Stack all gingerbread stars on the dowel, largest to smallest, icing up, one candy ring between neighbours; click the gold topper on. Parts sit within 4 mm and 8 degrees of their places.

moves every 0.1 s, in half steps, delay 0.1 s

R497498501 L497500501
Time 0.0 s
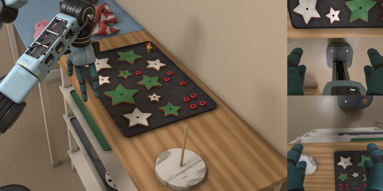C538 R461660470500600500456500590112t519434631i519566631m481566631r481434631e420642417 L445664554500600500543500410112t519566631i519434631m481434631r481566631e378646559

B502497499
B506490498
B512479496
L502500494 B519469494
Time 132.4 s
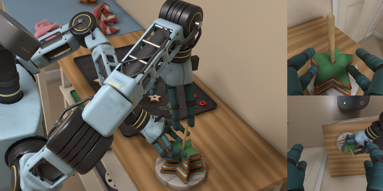C538 R520636417500600500464500593112t519434631i519566631m481566631r481434631e474618368 L534700447583553483480500402073t519545631i519456631m481458631r481532631e458644522

Lt500516501i500481500m500479500r500527501
Lt500512501i500485500
Li500491500m500490499r500514499
Lt500504500i500496500r500510498
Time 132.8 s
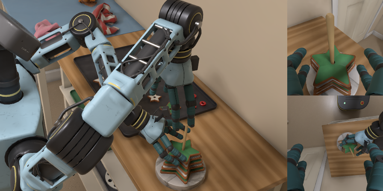C538 R520636417500600500464500593112t519434631i519566631m481566631r481434631e474618368 L534700447583553483480500402108t519562632i519438631m481439632r481555633e458644522

Lt500500499i500504500m500503500r500502498
L489482504t500490499i500512500m500512500r500492498
L477464507
L450454520502500501500t500489500i500511500m500511500r500490500e468462529
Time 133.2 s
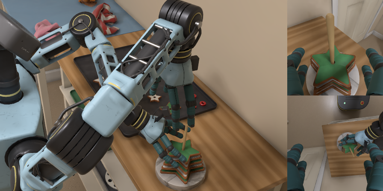C538 R520636417500600500464500593112t519434631i519566631m481566631r481434631e474618368 L534699447583553483480500402106t519561631i519439632m481439632r481560632e458644522

L424458538502500504500t500488500i500511500m500511500r500489500e455456546
L441480568501500508500t500488495i500511497m500511497r500488495e452470564
L480506596502500514500t500488491i500511493m500511493r500489492
L523528615504500518500t500483483i500513486m500513486r500485485
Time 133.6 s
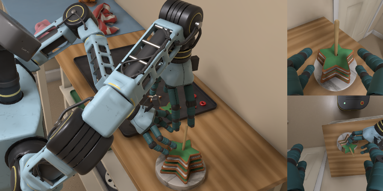C538 R520636417500600500464500593112t519434631i519566631m481566631r481434631e474618368 L526693452582554483480500402076t519545630i519453631m481453631r481547631e452638528

L551538624504500521500t500486485i500516483m500515483r500485484
L561542624504498521500t500489488i500513486m500513486r500487487
L565542622503498522500t500492493i500510489m500510489r500491490
L565542622505498524500t500492496i500508493m500509493r500492494
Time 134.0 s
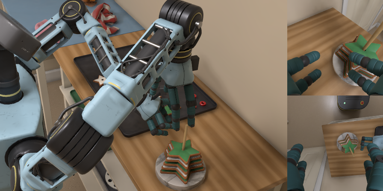C538 R520636417500600500464500593112t519434631i519566631m481566631r481434631e474618368 L531698470576563484480500402042t519528613i519470616m481470616r481529615e447641539

L567542624505500524500t500497498i500508496m500508496r500492497
L569542625506500522500t500496499i500503498m500503498r500497498
L569544625506500522500t500499499m500501499r500499499
L567542624504498521500t500495498i500506497m500506497r500494497
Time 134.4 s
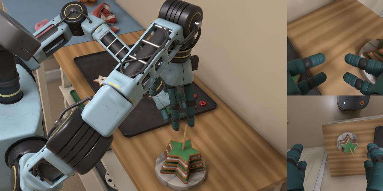C538 R520636417500600500464500593112t519434631i519566631m481566631r481434631e474618368 L542706489567573486480500402027t519522609i519478609m481478609r481521609e447646543

L565542622504498521500t500499499i500502499m500502499r500498499
L565542622506498519500t500496498i500507497m500507497r500493497
L565542622506500519500t500500501i500501501m500501501r500499501
L558540609505500514500t500501502i500500502m500499502r500501502
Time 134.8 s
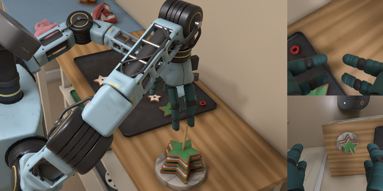C538 R520636417500600500464500593112t519434631i519566631m481566631r481434631e474618368 L553713509558581488481500402021t519518607i519481607m481481607r481518607e451656544

L548534592503500510500t500502502
L530522563r500502501
hold
hold
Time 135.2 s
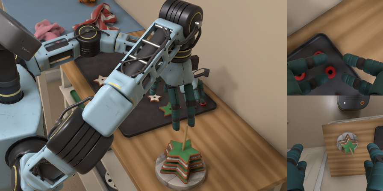C538 R520636417500600500464500593112t519434631i519566631m481566631r481434631e474618368 L562719525552585489481499402021t519519609i519481609m481481609r481518609e457665539

hold
hold
hold
hold
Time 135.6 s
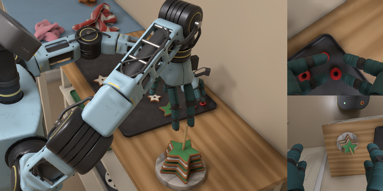C538 R520636417500600500464500593112t519434631i519566631m481566631r481434631e474618368 L562719526552585490481500402022t519519609i519481609m481481609r481519609e457666538

hold
L497498498
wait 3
L496512499
L494526498502500501500
L494534498
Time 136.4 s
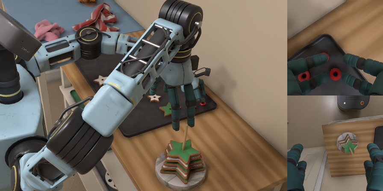C538 R520636417500600500464500593112t519434631i519566631m481566631r481434631e474618368 L562719526552585490481500402022t519519609i519481609m481481609r481519609e457666538

L494534498
L496524499
hold
L497504500
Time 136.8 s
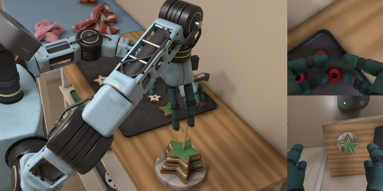C538 R520636417500600500464500593112t519434631i519566631m481566631r481434631e474618368 L562725526551585490481500402022t519519609i519481609m481481609r481519609e457668538

hold
hold
hold
Lt500495500i500505500m500505500r500495500
L500498500
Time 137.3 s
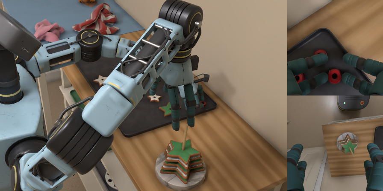C538 R520636417500600500464500593112t519434631i519566631m481566631r481434631e474618368 L562726526552585490481501402021t519519609i519481609m481481609r481519609e457668538

Lt500495500i500505500m500505500r500495500
Lt500495500i500505500m500501500r500499500
Lt500499500i500501500m500501500r500499500
Lt500499499i500502498m500503498r500497498
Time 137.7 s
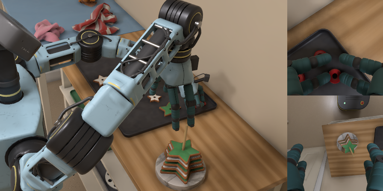C538 R520636417500600500464500593112t519434631i519566631m481566631r481434631e474618368 L562725526552585490481501402009t519512609i519487609m481485609r481515609e458669538

L497498500t500500498i500502497m500505497r500496497
L497492500t500498498i500504497m500506497r500495497
L497476500t500498499r500495498
L496456495t500498499i500503499m500506497r500494497
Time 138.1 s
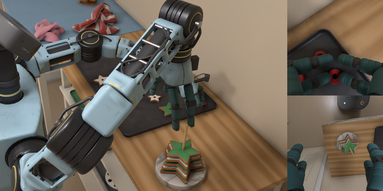C538 R520636417500600500464500593112t519434631i519566631m481566631r481434631e474618368 L562725526551585490481501402006t519512607i519490607m481486609r481514609e458668538

L491430476i500502499m500506496
L485410451499500502500t500498499i500502499m500507496r500493496
L478404423e495434486
L472408401t500499500e498432479
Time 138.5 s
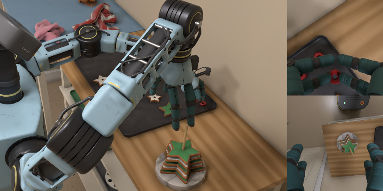C538 R520636417500600500464500593112t519434631i519566631m481566631r481434631e474618368 L561714521551585490481500402001t519510606i519492606m481486609r481514609e457664538

L469414389500500503500e499436472
L467418385
L468418383499502504500
L468418383499502504500
